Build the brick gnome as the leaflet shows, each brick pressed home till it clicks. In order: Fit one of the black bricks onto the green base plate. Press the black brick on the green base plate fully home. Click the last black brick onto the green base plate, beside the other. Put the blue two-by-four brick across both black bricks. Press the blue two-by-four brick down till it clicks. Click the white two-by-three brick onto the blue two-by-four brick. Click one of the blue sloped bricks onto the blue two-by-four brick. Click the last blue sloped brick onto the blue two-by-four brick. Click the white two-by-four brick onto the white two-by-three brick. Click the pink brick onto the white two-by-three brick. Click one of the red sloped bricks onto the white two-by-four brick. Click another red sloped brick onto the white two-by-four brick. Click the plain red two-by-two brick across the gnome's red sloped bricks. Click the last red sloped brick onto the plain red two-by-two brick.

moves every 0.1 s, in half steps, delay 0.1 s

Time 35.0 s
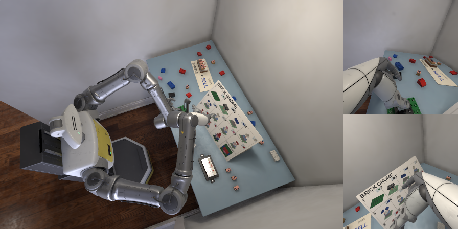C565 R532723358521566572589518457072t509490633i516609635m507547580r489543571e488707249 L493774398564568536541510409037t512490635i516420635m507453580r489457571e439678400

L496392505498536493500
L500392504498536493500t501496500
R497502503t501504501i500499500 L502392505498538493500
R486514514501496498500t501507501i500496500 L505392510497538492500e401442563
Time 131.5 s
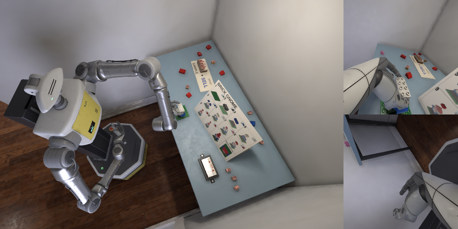C565 R378809376453466581526583549026t514521634i516581635m507547580r489544571e360792244 L500774387575560527535498406038t513486634i517413635m507451567r489454560e461681399

L498502500t504462491i504538490
L498504500t503462490
L498508500t503462490
L498512500t504462491
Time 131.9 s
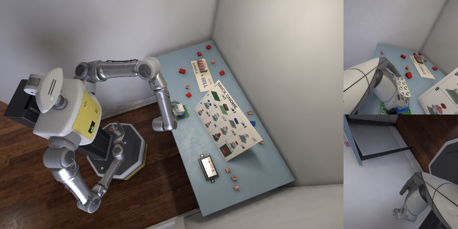C565 R378809376453466581526583549026t514521634i516581635m507547580r489544571e360792244 L500774387575560527535498406037t513485634i517413635m507451567r489454560e461681398

L498520502t503463491
L498524502t503463491
L500524502t503462491
Lt503462491
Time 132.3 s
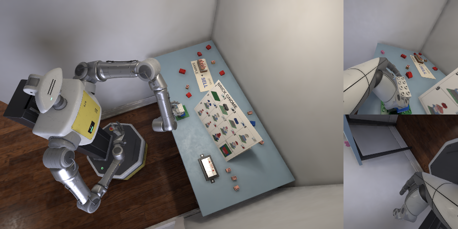C565 R378809376453466581526583549026t514521634i516581635m507547580r489544571e360792245 L500776387575560528536498407037t513485634i518413635m507451567r489454560e461683398

Lt503463491
Lt503463491
Lt502469493i501531493
L500508502t501488499i500512499
L500500502t500501500i500500501
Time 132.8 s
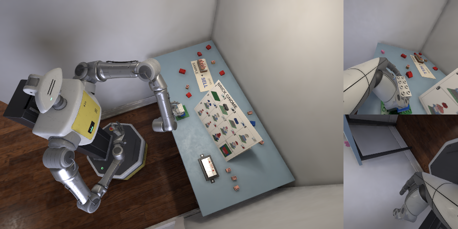C565 R378809376453466581526583549026t514521634i516581635m507547580r489544571e360792245 L500776387575560527536498407038t513486634i518412635m507451567r489454560e461683398

L500498502i500499500
Lt500501500
Li500500499
L496494502t500502500i500499500
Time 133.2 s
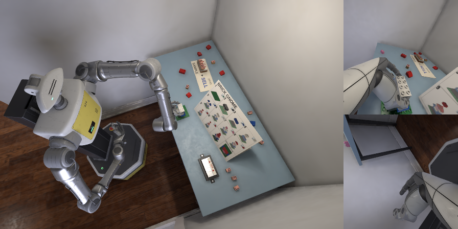C565 R378809376453466581526583549026t514521634i516581635m507547580r489544571e360792244 L500776387575561527535498406041t512488634i518410635m507451567r489454560e461682398

L496476502t499507500i500494500m500501503r500501503
L496456506500498500500t499509499i499492500m500501506r500501506
L486454537500492500500t499505500i498496500m500500506r500501506
L469468573500488500500t500499500i498503500m500501510r500502508e494464550
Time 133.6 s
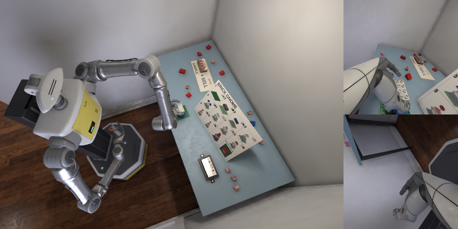C565 R378809376453466581526583550026t514521634i516581635m507547580r489544571e360792244 L499770390574561528537498407052t511496633i517403635m507452573r489455565e460677402

L459490600500484502500t501494500i499508500e497476564
L455504606500480502500t502491500i500510500
L453514606500478504500t502490500i500505500m500500501
L449518604500480504500t501496500i500505500
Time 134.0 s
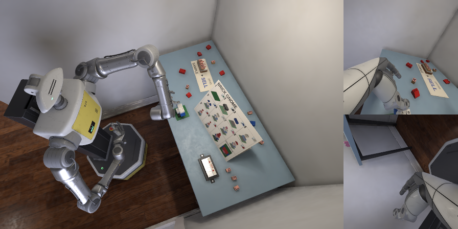C565 R378809376453466581526583549026t514521634i516581635m507547580r489544571e360792244 L490769411569562537548498412038t513487634i516413635m507453580r489457571e460673416

L443518603500480502500t501497500
L439518601500478502500
L434518597502478502500e494518576
L430520591502478500500t500501500i500503500e492530584
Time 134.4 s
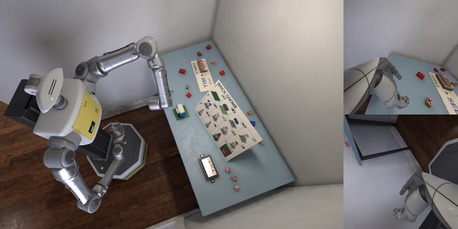C565 R378809376453466581526583549026t514521634i516581635m507547580r489544571e360792244 L478773432563563546560499420034t513484634i516415635m507453580r489457571e458675431

L420522582502480500500t500494500i501509499m500500498r500500499
L411522572502480500500t500500501i500499500m500499500r500500501
L407524558504480500500t500499500i500497500m500500501
L412526546502480500500m500500501r500500501
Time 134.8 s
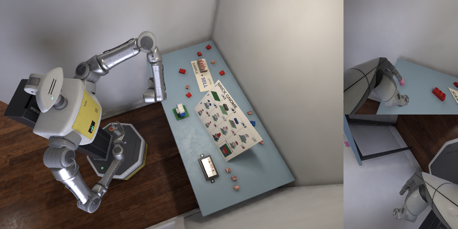C565 R378809376453466581526583549026t514521634i516581635m507547580r489544571e360792245 L461778447556562555570500429032t513483634i517417635m507453580r489457572e457681444

L446528539502486500500
L484528535500490500500e493530532
L503518522e493520526
L502506510
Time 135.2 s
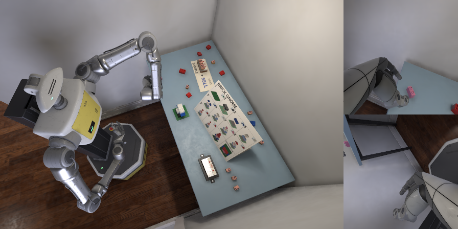C565 R378809376453466581526583549026t514521634i516581635m507547580r489544571e360792244 L454784454552561560575500434032t513482634i517416635m507453580r489457572e456687450

L500498500
hold
hold
hold
hold
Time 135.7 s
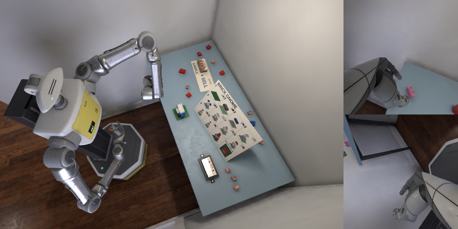C565 R378809376453466581526583549026t514521634i516581635m507547580r489544571e360792244 L454784454552561560575500434032t513482634i517416635m507453580r489457572e455687451

L498498498
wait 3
L511512514502500500500t501497500i500503500
L523526527t500498500i500502500r500500499
L528530533502500498500t500492499i500507499m500500498r500500498e495528522
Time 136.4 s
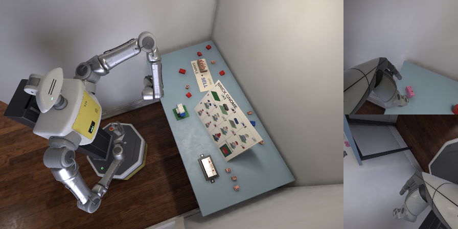C565 R378809376453466581526583549026t514521634i516581635m507547580r489544571e360792244 L457786457552561560575501434029t514480634i517418635m507453580r489457572e456689451

L523526531t500499500i499502500m501500500r500500499e490528535
L515518523t500497501i499504501m500500501e491524526
L511510514t500502501i500500501m500500501r500500501
L504504504t500495499i501505499m500500499r500499500
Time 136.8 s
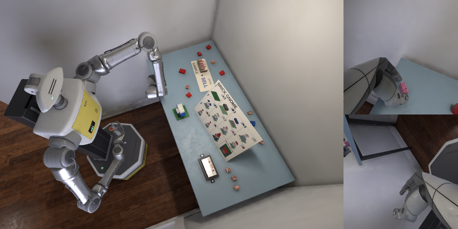C565 R378809376453466581526583549026t514521634i516581635m507547580r489544571e360792245 L461791462552560561576501435024t514477634i516422636m507453580r489457571e454693456

Lt500499500i500502500m499500500r500500501
Lt500498500i500503500
Lt500494499i500507499m500500498r500500498
Lt500498500i500503500m500500501r499500500
Lt501497500i500504500r500500501
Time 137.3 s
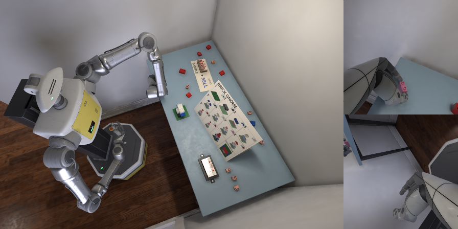C565 R378809376453466581526583549026t514521634i516581635m507547580r489544571e360792245 L461791462552560560575500434017t515473634i517427635m507453579r489456570e454693456

Lt500498500m500500501r500500501
Lt500491498i501509497m500500498r500500498
Lt501485496i502515495m500500496r500500497
Lt501485496r500500497
